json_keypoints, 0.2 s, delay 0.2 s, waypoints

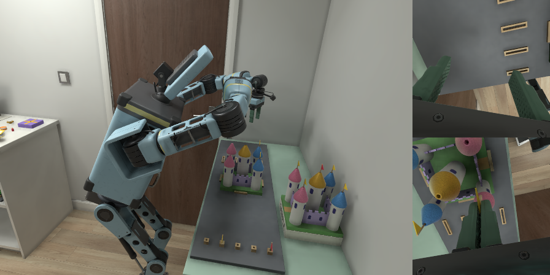R 419 26 1143, -1 1 -100, -98 18 1, 2. L 577 286 1114, 0 0 -100, -58 -82 0, 74. Base. Camera 258 -1063 1570, 4 92 -40, 100 -2 5
{"right": {"points": [419.8, 24.4, 1263.4, 429.8, 23.8, 1143.3, 407.7, 27.9, 1143.6]}, "left": {"points": [577.0, 286.0, 1234.5, 550.1, 247.2, 1114.5, 604.3, 324.0, 1114.4]}, "base": [0.0, 0.0, 0.000]}

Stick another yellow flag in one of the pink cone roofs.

{"right": {"points": [434.5, 80.0, 1248.4, 444.7, 78.8, 1128.4, 424.6, 82.4, 1128.4]}, "left": {"points": [576.4, 286.0, 1234.5, 549.8, 247.0, 1114.5, 604.0, 323.8, 1114.4]}, "base": [-0.8, 0.4, 0.000]}
